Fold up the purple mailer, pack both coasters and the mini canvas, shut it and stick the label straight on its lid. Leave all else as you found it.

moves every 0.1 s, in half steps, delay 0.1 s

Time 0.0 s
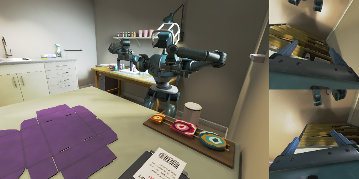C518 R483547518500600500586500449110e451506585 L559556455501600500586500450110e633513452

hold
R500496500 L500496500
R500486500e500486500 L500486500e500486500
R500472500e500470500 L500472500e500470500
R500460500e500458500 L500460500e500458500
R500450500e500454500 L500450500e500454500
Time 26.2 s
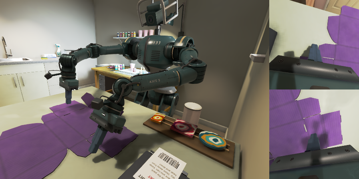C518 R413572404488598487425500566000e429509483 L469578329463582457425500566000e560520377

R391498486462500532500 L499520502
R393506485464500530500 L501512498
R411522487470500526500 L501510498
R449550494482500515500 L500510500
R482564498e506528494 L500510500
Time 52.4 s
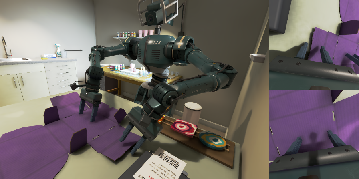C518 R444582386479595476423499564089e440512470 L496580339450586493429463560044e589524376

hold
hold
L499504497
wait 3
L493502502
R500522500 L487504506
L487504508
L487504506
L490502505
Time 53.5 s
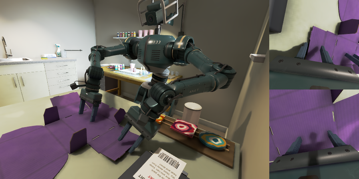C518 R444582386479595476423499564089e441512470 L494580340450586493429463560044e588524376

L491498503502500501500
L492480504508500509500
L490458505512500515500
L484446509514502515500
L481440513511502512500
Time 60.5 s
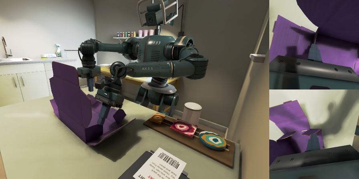C518 R443559416500600500565500576000e425502489 L469571357471589466423500564000e560515376

R500516494500500500500
R499526491500502500500
R497524491
R493514489
R489510484
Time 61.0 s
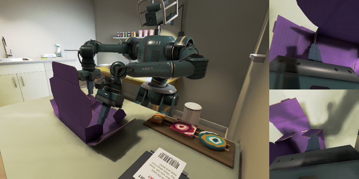C518 R442563415500600500566500575000e426504488 L469571357471589466423500564000e560515376

R480512477
R476516471
R472518470
R473522468
R475524466
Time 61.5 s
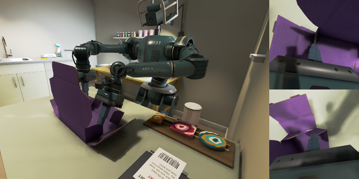C518 R437564408500600500566500575000e429504484 L469571357471589465424500564000e560516376

R477526467
R477526469
R479528470
R482530473500500500540
R487524481
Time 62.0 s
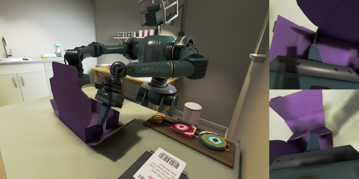C518 R431568401500600500566500575000e434507476 L469571357471589465423500564000e560516376

R491520489
R492518491
R487516487
R488516485
R488522485
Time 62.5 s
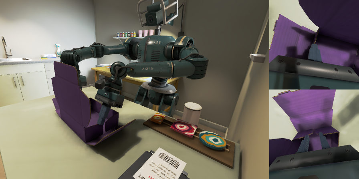C518 R429569397500600500566500575038e439509471 L469571357470589465423500564000e560516376

R491528490
R494532494 L501514498503500497540
R495532496 L506476494501500498540
L513436485495502503540
R496532499 L530418462482502515540
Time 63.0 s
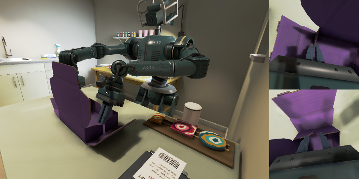C518 R428569396500600499566501575038e441509470 L471565356470588464424500565016e563513375

L554438440474502521540
L573468427480502516532
L578492425
L579504423
L575510426
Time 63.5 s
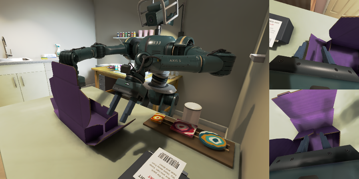C518 R428569396500600499566501575038e441509470 L488556341460579453425500566057e582511373

L559542444
L535570465
L514556484
L501524492
hold
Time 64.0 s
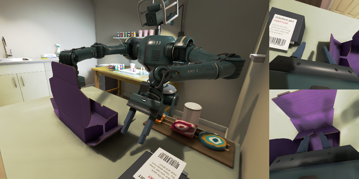C518 R428569396499600499566501575038e441509470 L499565331460579453425500566057e593514375

hold
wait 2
L494504498
L492506497
L495506496
hold
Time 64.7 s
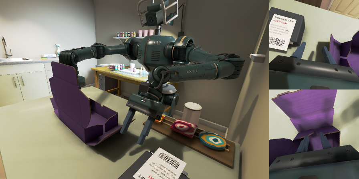C518 R428569396500600499566501575038e441509470 L498565331460579453425500566057e593514375

hold
L468492519
L443480538502502501500e460490493
L437472544508502509500
L446478541516500516500
L449484538519500519500
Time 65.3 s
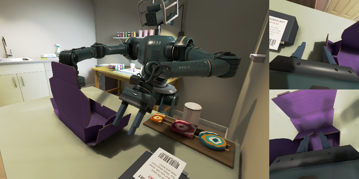C518 R428569396500600499566501575038e441509469 L490561337457579455425497566057e587512374

L447490537520500522500
L446502541521500524500
L446514541521500524500
L447526539520500522500
L450532536519502519500
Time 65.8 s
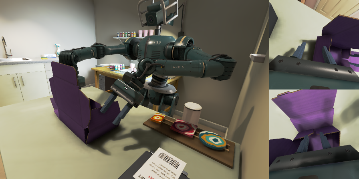C518 R428569396499600499566501575038e441509470 L478558348442575469428470563057e584516374

L463530521511502512500
L478522508503500503500
L474516508497500495500
L463516515491500489500
L463524515484500480500
